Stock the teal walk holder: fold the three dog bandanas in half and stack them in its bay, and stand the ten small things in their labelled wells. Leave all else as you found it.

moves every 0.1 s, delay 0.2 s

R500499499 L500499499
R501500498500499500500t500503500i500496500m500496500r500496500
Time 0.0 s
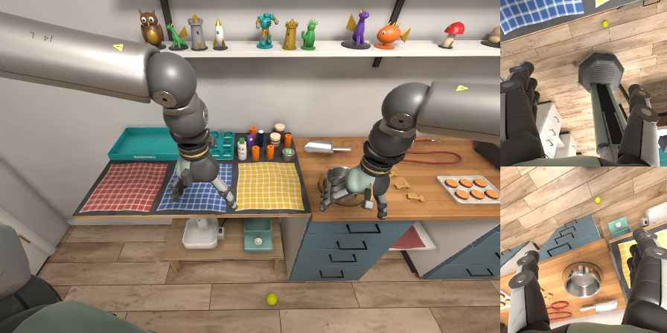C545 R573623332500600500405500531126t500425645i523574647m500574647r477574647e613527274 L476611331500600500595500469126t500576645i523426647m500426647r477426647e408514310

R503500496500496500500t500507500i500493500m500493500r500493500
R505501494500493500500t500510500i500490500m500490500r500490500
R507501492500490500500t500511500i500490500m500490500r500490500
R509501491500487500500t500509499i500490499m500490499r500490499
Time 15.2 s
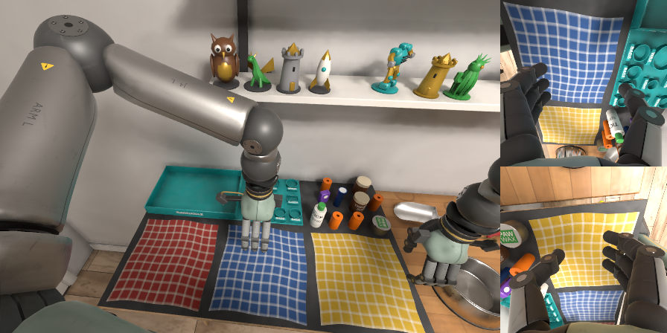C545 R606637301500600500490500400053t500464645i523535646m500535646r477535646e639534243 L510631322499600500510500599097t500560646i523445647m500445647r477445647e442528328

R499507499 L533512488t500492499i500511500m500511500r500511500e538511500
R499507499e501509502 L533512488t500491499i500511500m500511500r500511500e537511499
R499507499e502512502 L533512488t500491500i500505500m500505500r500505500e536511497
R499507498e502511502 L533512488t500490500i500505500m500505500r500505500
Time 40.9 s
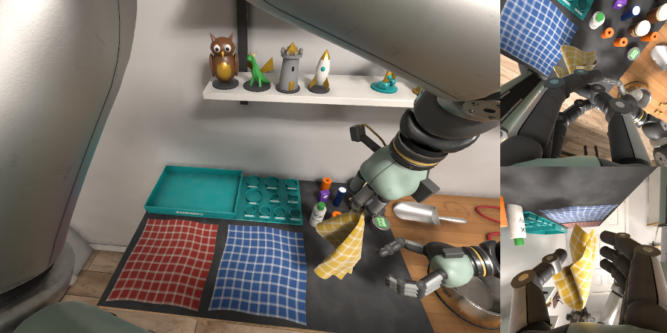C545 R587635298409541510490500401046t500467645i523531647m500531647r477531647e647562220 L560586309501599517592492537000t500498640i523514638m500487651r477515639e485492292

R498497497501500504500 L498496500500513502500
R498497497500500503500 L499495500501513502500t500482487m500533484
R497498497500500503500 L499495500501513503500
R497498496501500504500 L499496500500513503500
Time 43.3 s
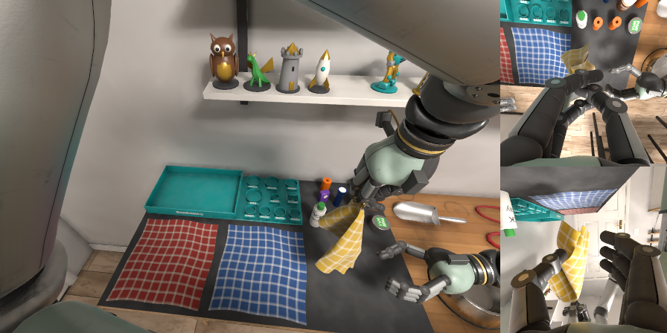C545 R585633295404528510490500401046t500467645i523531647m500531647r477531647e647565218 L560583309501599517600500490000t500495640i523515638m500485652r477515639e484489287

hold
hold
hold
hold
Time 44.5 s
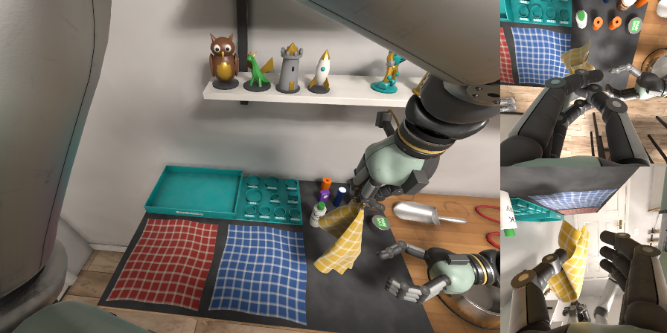C545 R585633295404528510490500401046t500467645i523531647m500531647r477531647e647565218 L560583309501599517600500490000t500495640i523515638m500484652r477515639e484489287

hold
hold
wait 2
R498499500i500499500m500499500r500499500 L498500499500502500500
Rt500504500i500496500m500496500r500496500 L498500499500505501500
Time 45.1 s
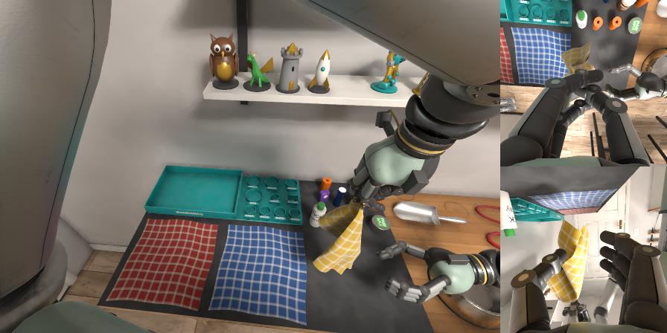C545 R585633295404528510490500401046t500467645i523531647m500531647r477531647e647565218 L560583309501599517600500490000t500494640i523515638m500484652r477515639e484489287

R497500501t500505500i500495500m500495500r500495500 L498499500500508501500
R497500501 L498498500500510502500
R497500501t500508498i500496499m500496499r500496499 L498499500501512502500
R497501501t500501500i500499500m500499500r500499500 L499499499501514502500
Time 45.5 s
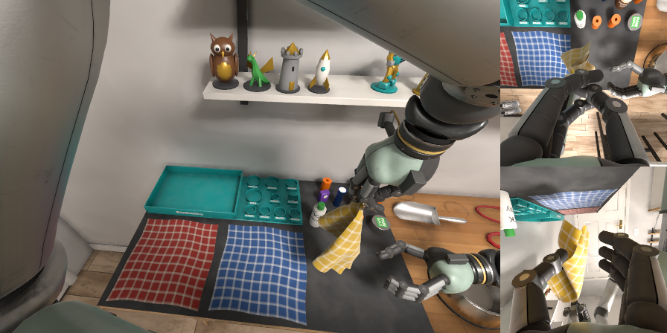C545 R585633296404528510490500401041t500469645i523528647m500528647r477529647e647565219 L560583309501599517599501483000t500495640i523515638m500484652r477515639e484488287

R497501502t500501500 L499499499500514502500
R496500502t500499501 L498499499500514502500
R496500502 L498500499500515502500
R496500501500500501500 L498499500500515503500e503498492
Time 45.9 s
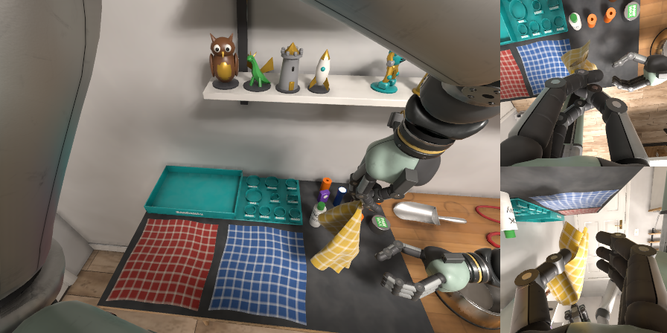C545 R584634297404528510490500401035t500473644i523526646m500526646r477526646e647566220 L560583310501598517593505464000t500495640i523515638m500484652r477515639e484487285

R497500501 L498499499500514503500
R497500501 L499499498500514502500e503501499
R496501502 L498499499501514502500e502503505
R496501502 L498499500501514502500
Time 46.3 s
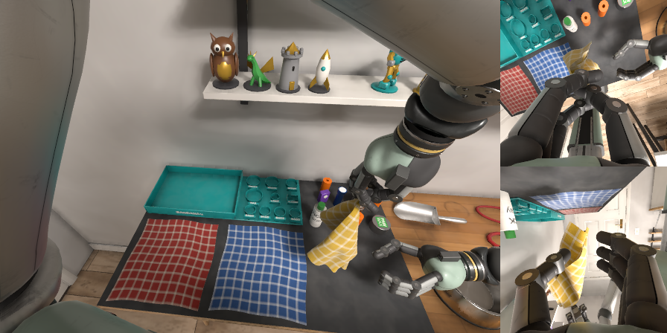C545 R583634298404527510490500401036t500472645i523526647m500526646r477526646e647566221 L560582310501599517583509444000t500494640i523515638m500484652r477515639e485486282

R496500502 L498500500500515502500
R497500501 L498500499500515503500
R497500501 L498499499500514503500e503502500
R497500501 L499499499500514502500e502503505
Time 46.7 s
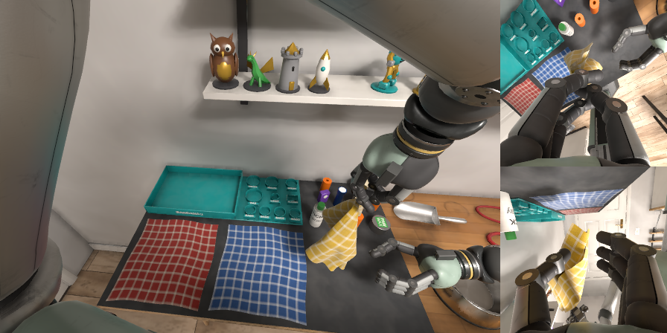C545 R582635299404527510490500401036t500472645i523526647m500526646r477526646e647567222 L560583310502598518568512428000t500495640i523515638m500484652r477515639e484486283

R496501502 L499499500500514502500
R496501503 L498499500500515502500
R496500502 L498499499500515503500
R497500501 L498499499501514503500e503502501
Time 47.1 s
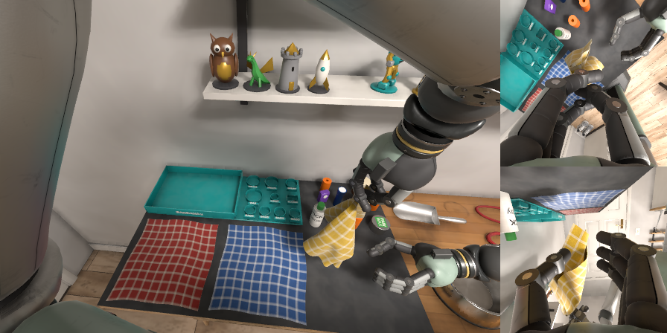C545 R581636300404527510490500401036t500472645i523526647m500526646r477526646e646568223 L560583310502598517553514416000t500495640i523515638m500484652r477515639e484486283

R497501501 L499499499501514502500e501504506
R497501502 L498499499500514502500
R496500502 L498500499500515502500
R496500501 L498499499500514502500
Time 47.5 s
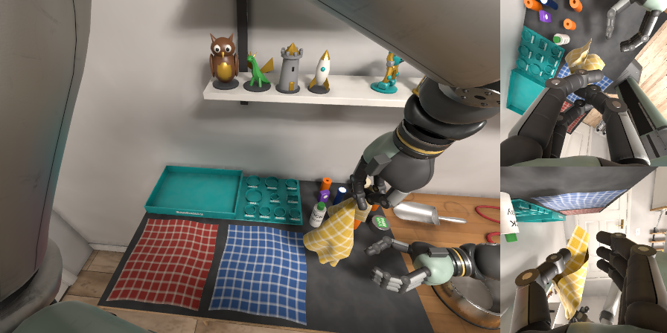C545 R580636301404527510490500401036t500472645i523526647m500526646r477526646e646568224 L560583310502598518529516406000t500494640i523515638m500484652r477515639e484486283

R497500501 L498499499500513502500
R497500501 L499499499500511502500
L498499500500508502500
R498500500 L498499500500506501500
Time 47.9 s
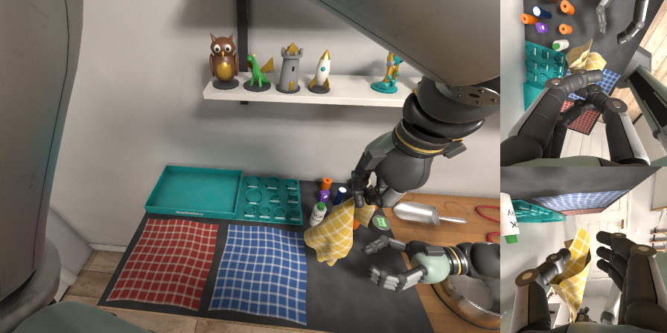C545 R579637302404527510490500401036t500472645i523526647m500526646r477526646e646569225 L560583310502598517508517402000t500495640i523515638m500484652r477515639e484485282

hold
hold
hold
hold
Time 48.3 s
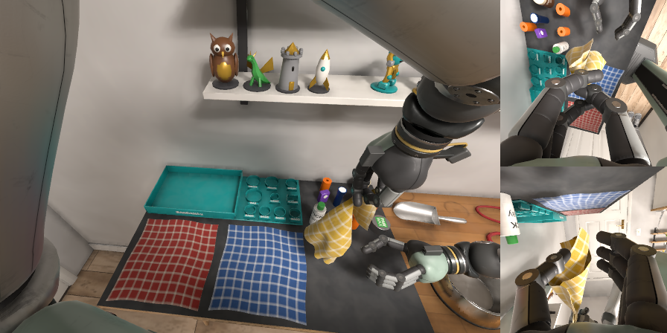C545 R579637302404527510490500401036t500472645i523526647m500526646r477526646e646569225 L560583310502599517499517401000t500495640i523515638m500484652r477515639e484485281

hold
R497498502500498500500
R494498504500496500500
R491497506501493499500
R489497507500491499500e494494530
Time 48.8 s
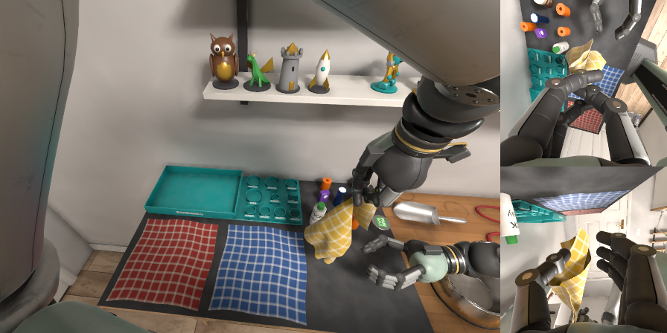C545 R578637303404527509491500400036t500472645i523526647m500526646r477526646e646569226 L560583310502599517499517401000t500494639i523515638m500484652r477515639e484485281

R486497508500489500500e490494535
R484498508500488500500e488494539
R484499506500487500500
R484499504501488499500
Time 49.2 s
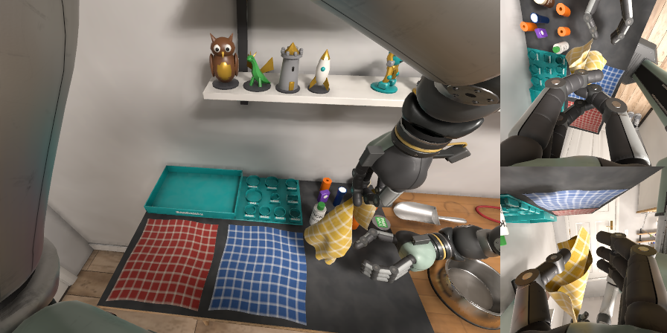C545 R574636305404527496504500400036t500472645i523526647m500526646r477526646e643567238 L560583310502599517499517401000t500495640i523515638m500484652r477515639e484485281

R483500502501492499500
R483500499500497500500 L499499498
R484502497
R484503496
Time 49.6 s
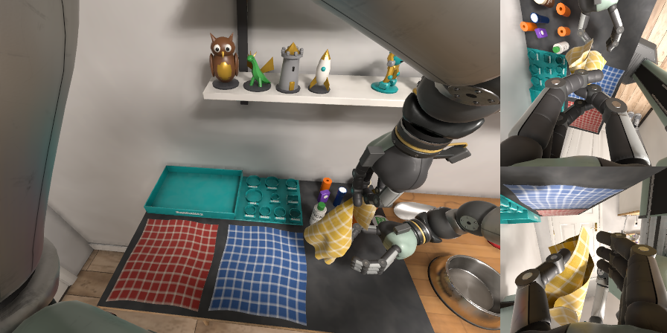C545 R568636307406528480521501402036t500472645i523526647m500526646r477526646e638565251 L560583310502599517499517401000t500494640i523515638m500484652r477515639e484485280

R485503496
R486504496
R489503496
R492502496
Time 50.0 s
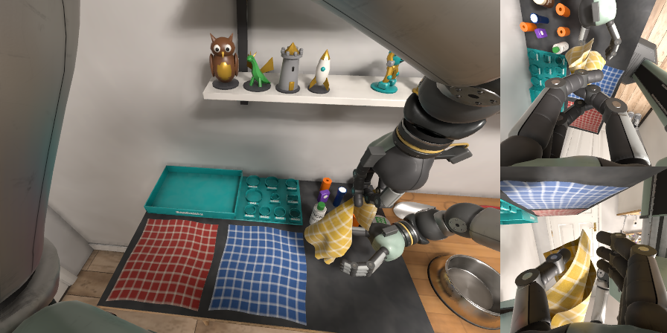C545 R561638306406528480521500402036t500472645i523526647m500526646r477526646e637567252 L560583310502599517499517401000t500494639i523515638m500484652r477515639e484485281

hold
hold
hold
hold
